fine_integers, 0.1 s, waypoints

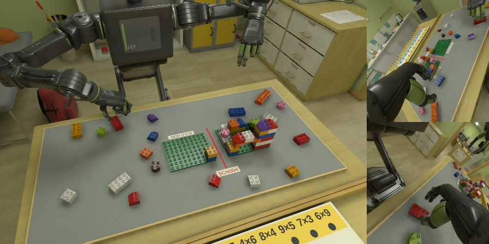R 370 -163 62, -1 -1 -100, -25 97 0, 48, tips 15 16 125, 24 78 125, 7 78 125, -10 40 66, -21 39 59. L 372 337 215, 2 1 -100, -83 56 -1, 48, tips 15 -15 124, 24 -78 125, 7 -78 125, -10 -40 66, -21 -39 60. Base. Camera 1051 -123 673, -66 22 -71, 31 95 1
36995,-16298,6208,3894,-31110,83,4766,1465,1553,12473,2357,7830,12532,663,7809,12521,-957,4020,6581,-2101,3920,5925,37223,33669,21497,-14572,27619,-56,4788,1538,-1549,12450,2423,-7830,12539,654,-7843,12534,-976,-4034,6623,-2110,-3923,5957,0,0,0

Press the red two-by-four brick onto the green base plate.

36969,-16390,6209,3895,-31110,76,4769,1469,1559,12475,2356,7847,12534,666,7800,12522,-960,4020,6579,-2077,3921,5939,37281,33626,21487,-14599,27627,-31,4833,1537,-1473,12475,2421,-7840,12539,726,-7877,12526,-984,-4063,6547,-2166,-3935,5903,-4,36,5
